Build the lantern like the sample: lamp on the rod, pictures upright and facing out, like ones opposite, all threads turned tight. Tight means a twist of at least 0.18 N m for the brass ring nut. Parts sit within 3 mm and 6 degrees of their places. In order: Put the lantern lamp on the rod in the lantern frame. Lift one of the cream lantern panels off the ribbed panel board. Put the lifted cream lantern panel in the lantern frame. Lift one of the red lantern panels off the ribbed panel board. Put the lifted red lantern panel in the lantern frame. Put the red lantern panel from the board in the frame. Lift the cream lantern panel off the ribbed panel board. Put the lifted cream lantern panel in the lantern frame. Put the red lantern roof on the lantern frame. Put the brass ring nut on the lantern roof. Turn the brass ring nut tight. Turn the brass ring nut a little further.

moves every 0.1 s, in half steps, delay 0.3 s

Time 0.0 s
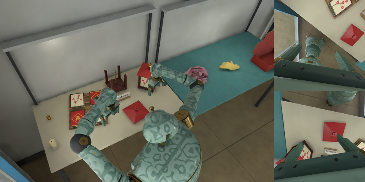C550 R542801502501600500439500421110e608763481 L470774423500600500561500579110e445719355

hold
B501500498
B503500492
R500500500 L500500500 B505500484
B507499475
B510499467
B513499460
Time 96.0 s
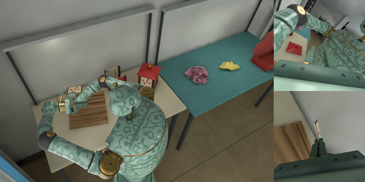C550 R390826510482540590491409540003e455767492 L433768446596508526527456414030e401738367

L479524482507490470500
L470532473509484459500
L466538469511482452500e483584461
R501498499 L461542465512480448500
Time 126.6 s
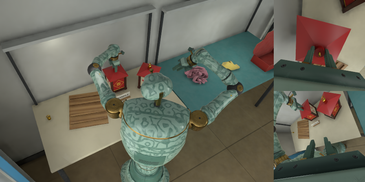C550 R572749503446580524582545535030e656739456 L466812565500600500546500411032e439747498

hold
hold
L501506498500500500517
hold
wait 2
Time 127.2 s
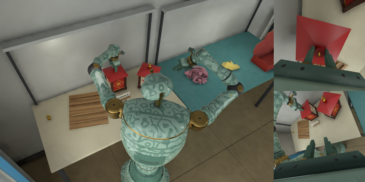C550 R573749503446580525582545535030e656739456 L466812565500600500546500411033e439748498

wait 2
L500494500
L498484499
L499462497
L498444495500500500497
L486444481499504502500e484466480
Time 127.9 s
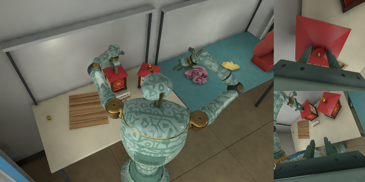C550 R573749503446580524582545535030e656739456 L466812565500600500546500411049e439748498

L470458464500506504500
L448486442501508507500
L430510423502512510500
L421526413502514512500
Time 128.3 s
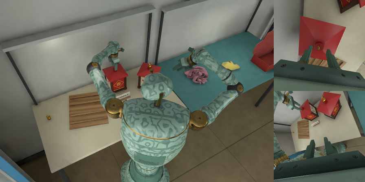C550 R573749503446580524582545535030e656739456 L465803563500600500545500411046e437743496

L420530411503514514500
L421532409503514514500
L417534407502516512500
L417534407502516512500
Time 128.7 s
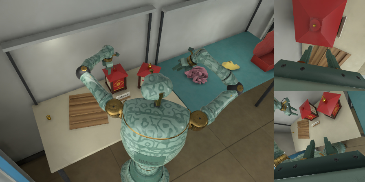C550 R572749503446580524582545535030e656739456 L449804547492600503536506407046e417744480

L417534407501516513500
L420532406501514513500
L420532406501514513500
L420534406501514513500
